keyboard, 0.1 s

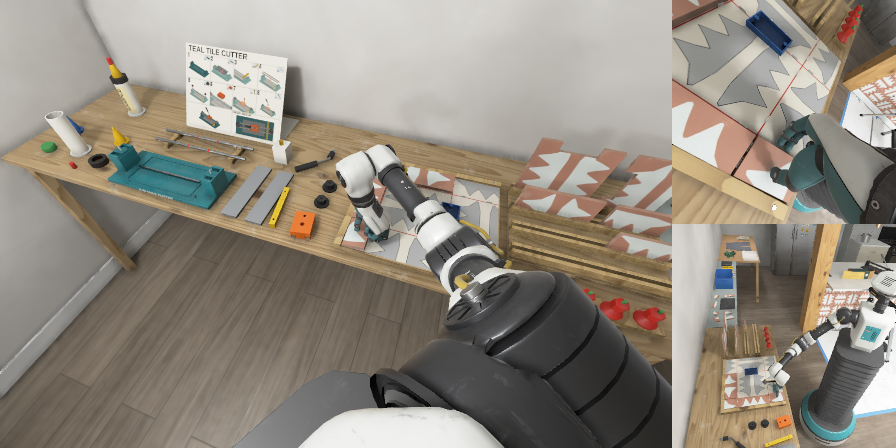R 83 677 537, -29 95 11, 90 31 -31, 33, tips 14 23 125, 23 71 126, 6 71 125, -10 40 66, -21 39 59. Base. Head -40 50. Camera 706, 0 77 64, 100 0 0

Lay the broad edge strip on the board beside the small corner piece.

> a1 s1
